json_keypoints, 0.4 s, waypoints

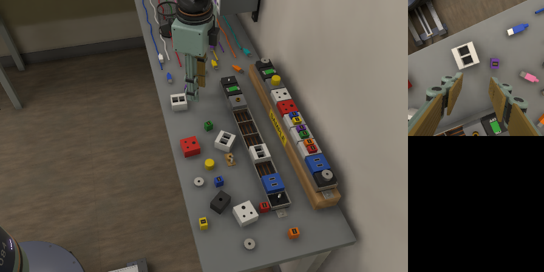R 713 296 68, 2 0 -100, 53 85 1, 53. Base. Camera 532 -459 817, 16 60 -78, 97 -25 1
{"arm": {"points": [710.8, 296.7, 187.6, 693.5, 265.5, 67.3, 731.8, 327.4, 67.8]}, "base": [0.0, 0.0, 0.000]}

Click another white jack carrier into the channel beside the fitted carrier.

{"arm": {"points": [657.1, 297.8, 178.6, 655.2, 261.8, 58.5, 659.9, 334.4, 58.7]}, "base": [0.1, 0.0, 0.000]}
